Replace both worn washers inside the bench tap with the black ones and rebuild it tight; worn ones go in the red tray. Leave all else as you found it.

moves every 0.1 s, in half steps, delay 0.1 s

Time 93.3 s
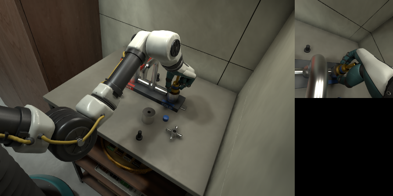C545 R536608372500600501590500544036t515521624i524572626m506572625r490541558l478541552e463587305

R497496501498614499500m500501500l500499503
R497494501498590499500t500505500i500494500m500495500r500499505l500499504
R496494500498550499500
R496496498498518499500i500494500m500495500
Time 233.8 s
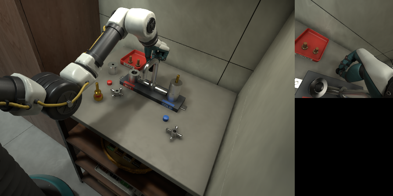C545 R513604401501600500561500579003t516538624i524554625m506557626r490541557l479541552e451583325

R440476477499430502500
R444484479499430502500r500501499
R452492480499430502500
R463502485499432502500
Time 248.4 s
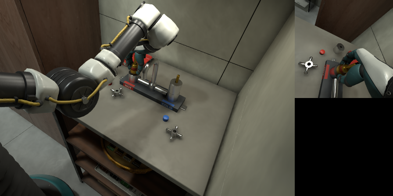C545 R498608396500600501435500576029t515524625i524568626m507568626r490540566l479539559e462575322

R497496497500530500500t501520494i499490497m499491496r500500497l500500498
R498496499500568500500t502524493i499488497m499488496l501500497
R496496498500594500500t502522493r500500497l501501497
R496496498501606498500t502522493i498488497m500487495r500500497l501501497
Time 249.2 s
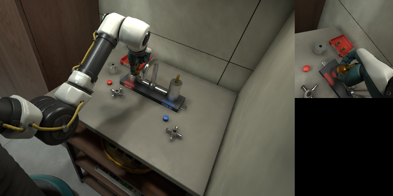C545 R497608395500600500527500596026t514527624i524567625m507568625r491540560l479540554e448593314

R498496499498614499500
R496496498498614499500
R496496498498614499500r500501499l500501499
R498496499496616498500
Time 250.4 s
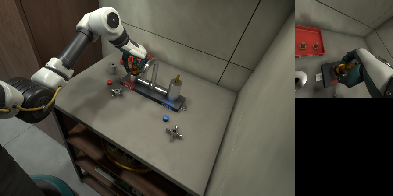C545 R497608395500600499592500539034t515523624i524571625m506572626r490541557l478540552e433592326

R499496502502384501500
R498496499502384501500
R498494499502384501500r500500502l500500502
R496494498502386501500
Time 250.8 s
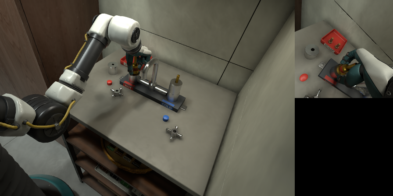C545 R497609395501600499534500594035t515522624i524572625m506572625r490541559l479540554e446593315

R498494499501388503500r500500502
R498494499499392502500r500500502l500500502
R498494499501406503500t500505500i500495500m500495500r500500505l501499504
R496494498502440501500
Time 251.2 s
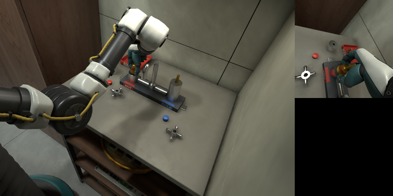C545 R498609395501600499457501590035t515522624i524572625m506572625r490540562l478540556e460582318

R496494498502474501500i500494500m500495500
Rt500501499i500498499m500499499
Rt500511497i499495498m500495498r500500499l500501499
Rt501520494i498491497m499491496r500500497l500500497
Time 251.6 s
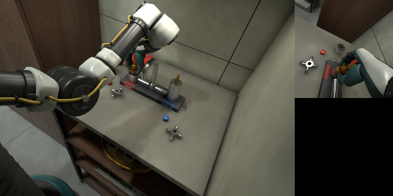C545 R497608395500600501434499575029t515524625i524568626m506568626r490540566l479539560e463575323

Rt502524493i498489497m499489496l501500497
Rr500500497l501500497
Rm500489496r500500497l501501497
Ri499489497
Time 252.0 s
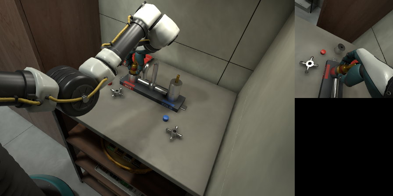C545 R498608395500600501434499575026t515527624i524567625m505568625r490540563l479539556e463575323

R497492501r500500497l500500498
Rl500500498
Rr500501497l500500498
hold
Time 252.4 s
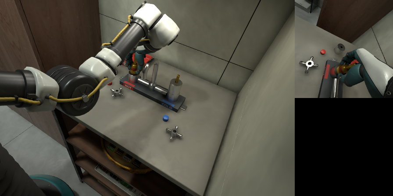C545 R498608395500600500434500575026t515527624i524567625m506568625r491540559l479539553e463574323

hold
R498492499500538500500r499501499l500501499
R498492499500576500500
R496494498501600498500
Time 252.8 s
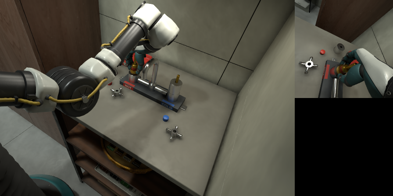C545 R498608395500600500441500581025t516527624i524567625m506567625r490541557l479540552e462577321

R496494500501608498500r500501499l500501499
R496494500500612500500
R496494500500616500500
R497494501500616500500
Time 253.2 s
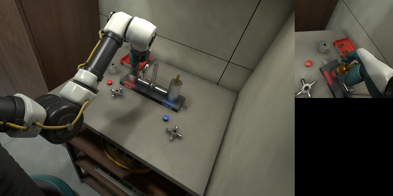C545 R497608395500600500511500599025t515527624i524567625m506567625r490542556l478541551e452591314

R497492501499616497500
R498492499498614499500
R498494499498614499500
R498494499498614499500
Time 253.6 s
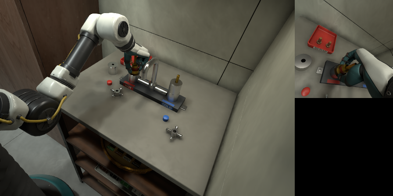C545 R497608396499600500580500560025t515527624i524567625m506567625r490543556l478541551e436594322

R498492499496614498500t502522493
R498492499499590497500t501510497i499495499m500495498
R498492499499550497500t500499500i500501500m500501500
R497492497500490500500t500498500i500503500m500502500
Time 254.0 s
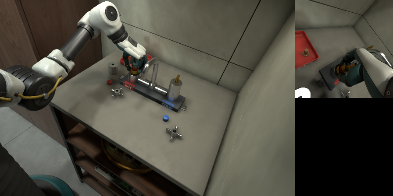C545 R497608396500600500599500490026t515526624i524567625m506568625r490543556l478541551e431585333

R497494497500432500500t501497500i500504500m500504500
R497498497500396500500
R497498497500386500500i500501500m500501500
R498498499500386500500t500499500r500498502l500499502
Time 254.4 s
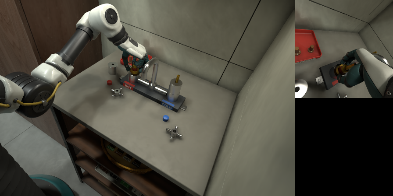C545 R497608395500600500597500524033t515523624i524571625m506572625r490543556l478541551e432590328

R498498499500386500500t500499500i500501500r500498506l500498505
R497498501500384500500i499501500m500501500r500500505l500499504
R496496498502384501500r500500503l501498503
R496496498501384503500r500500502l501499504
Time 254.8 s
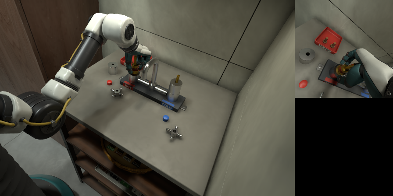C545 R498608395501600499549500587035t515522624i524572625m506571625r490541561l478540555e443594317

R499496497501384503500r500500502
R498496499501388503500r500500502l500501503
R498496499501392503500r500500502l500500501
R496496498501412503500t500504500i500496500m500495500r500499503l500500501
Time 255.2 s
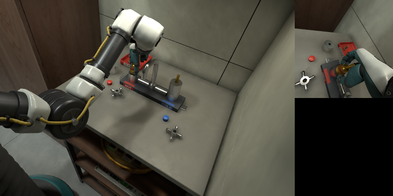C545 R498608395501600500472500596035t515522624i523572625m506572625r490541563l479539559e458585316

R496494498502448501500
R495496498500480500500t500504500i500496500m500495500
Rt500499500i500501500m500495500
R496496498500516500500t500508499i500497500m500497499r500500499l500500499
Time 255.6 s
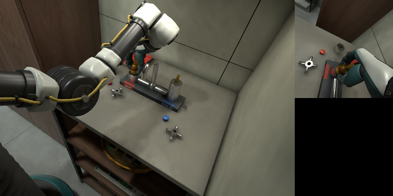C545 R498608396500600501434500575030t515524624i524569625m506568625r490540566l478539559e462575323

R498496499500552500500t501517496i499493498m500493497r500500497l501500498
R497498497500584500500t502518495l501501497
R496498498500602500500t502517495i499493498m500492497r500500497
R496496500500610500500t502517495i499492498r500500497l501500497
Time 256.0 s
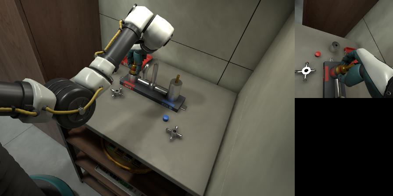C545 R498608395500600500461500592027t515526624i524568625m506568625r490540564l479539558e460583317

R496496500500614500500t503519495i499491498m500489496r500500497l500500498
R496496500501614498500t503521493i499490497m500488495r500500497l500500498
R496496500499616497500r500500497l500500498
R496496500498616499500l500501498
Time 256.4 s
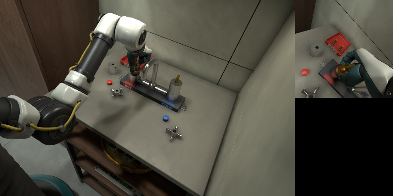C545 R497608395500600501538500592026t514526624i524568625m506568625r490540560l479540555e446593315

R497496501498616499500r500501498l500501498
R497496501498616499500
R497496501498614499500
R497494501498608499500t503516495i498493498m499492497r500501499l500501499
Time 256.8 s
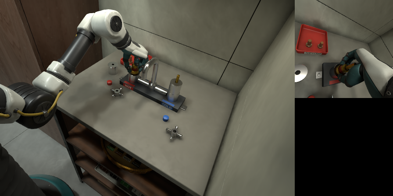C545 R497608395500600501594500535026t514526624i524567625m506568625r490541558l479540552e433592326

R497494501498574499500t501506499i499498500m500497499r499500500l500501500
R497494501498526499500t500499500i500501500m500501500r500499500l500500501
R496496498498464499500t500498500i501503500m501503500r500499501l500499501
R496496498498416499500
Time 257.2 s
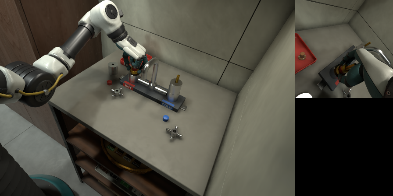C545 R497608396500600500599500485029t514525624i524568625m506569625r490541557l478541552e431584334

R497496497500390500500m500501500
R499496497500386500500
R498498499500384500500t500499500i500499500r500500501
R498498499500386500500m500501500l501500501
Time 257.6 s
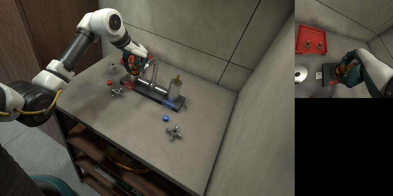C545 R497608395500600500586500550032t514524624i525570625m506571625r490540558l478540553e434593324

R498496499500384500500i499500500r500500503
R498496499502384501500t501499500i499501500r500500503l500500503
R498494499501384503500r500500503
R499496497499386502500t501499501i500501501r500500503l500500503
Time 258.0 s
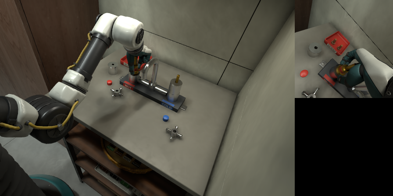C545 R497608396501600500522500597033t514523624i524570625m506572625r490540561l479540554e449592315

R498494499499390502500i500501501
R498494499501396503500t500502500i500498500m500497500r500500504l501499504
R496494498501426503500t500505500i500495500m500496500
R496494498502464501500t500505500i500495500m500496500
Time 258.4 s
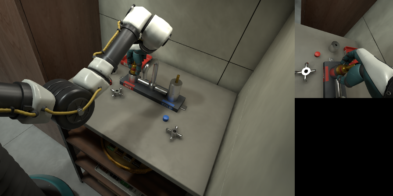C545 R498608396501600500448501585034t515522624i524571625m506571625r490540564l479540558e461579320

R497496497500490500500t500501500i500501500m500496500
R497496497500498500500t500503499i500498499m500499500
Rt501512497i499493498m500496498r500500498l500500498
Rt501517496i499490498m500493497r500500497
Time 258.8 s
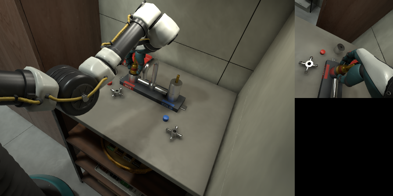C545 R498608396500600501434500575029t515525624i524569625m506568625r490540566l479539560e463574323

Rm500492497l501500497
Rr500500497
Rr500500497l501500497
hold
R497498497r500500497l500500498
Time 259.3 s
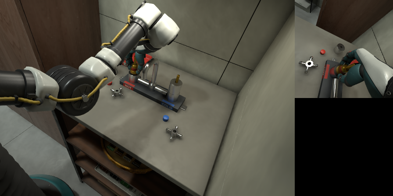C545 R498608395500600500435500576026t515526624i524567625m506567625r491540562l480539556e463574323

Rt502516496l500500498
Rt502517495i498491497r499500497l500500498
Rt502519494i498489497m499491497l500501498
Rt502521493i498488497m499490496r500501498
R496498498500514500500t503522493m500489496l500501499
R496498498500548500500m500489496l500501499
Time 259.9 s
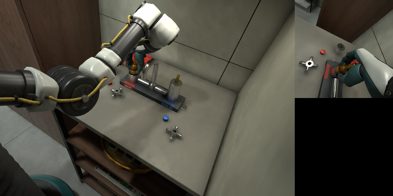C545 R498608395500600500435500576026t515527624i524567625m506568625r490540558l479540552e463575323

R496498498500580500500r499501499
R496498498500600500500
R496498498500610500500
R496498500501614498500i498487496r500502499l500501499
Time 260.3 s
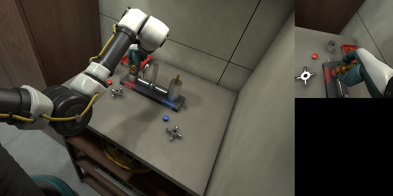C545 R498608395500600500477500597025t515527624i524567625m506567625r490541557l478541551e458586315

R496498500499616497500
R496498500498618499500
R496498498498616499500
R496498498499616497500
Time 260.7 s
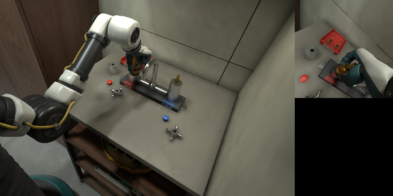C545 R497608395500600500555500584025t515527624i524567625m506567625r490543556l478542551e442594317

R496498498499618497500
R496498498498616499500
R498498499498612499500t502518495i498490497m500491497
R498496499499578497500t500507498i499496499m500497499
